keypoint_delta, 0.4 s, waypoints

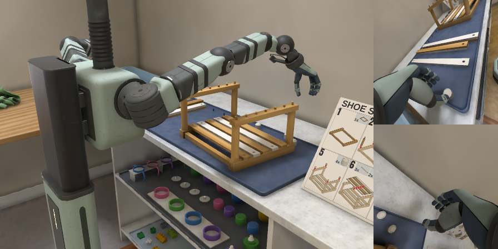R 425 429 1342, 2 99 -13, 96 1 27, 38, tips 12 14 104, 18 64 105, 3 65 105, -11 65 102. L -327 569 1781, 1 96 -27, -100 0 -2, 38, tips 13 -14 104, 18 -65 105, 3 -65 105, -10 -65 102. Base. Camera 634, -1 38 93, 100 2 0

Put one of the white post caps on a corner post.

R469653477489501512502499485t500500500i500500500m500499500r500500500 L500499499495501500504501500t500500500i500500500r500500500 B500500500
